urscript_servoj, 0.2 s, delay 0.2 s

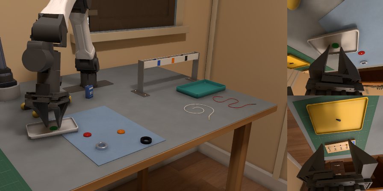R joints 1 25 74 81 89 -3, 399 -294 118, -1 2 -100, -7 100 2, 75. L joints 44 27 93 45 90 1, 349 21 23, 19 -18 -97, 68 73 0, 31. Camera 1096 -292 391, -72 61 -34, 64 77 3
servoj([0.0125, 0.4416, 1.2948, 1.4121, 1.5471, -0.0529]) # right
rq_move(0) # right
servoj([0.7677, 0.4647, 1.6316, 0.7823, 1.5765, 0.0148]) # left
rq_move(149) # left

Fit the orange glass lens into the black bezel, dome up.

servoj([0.6480, 0.4227, 1.5669, 0.8444, 1.5774, 0.0136]) # left
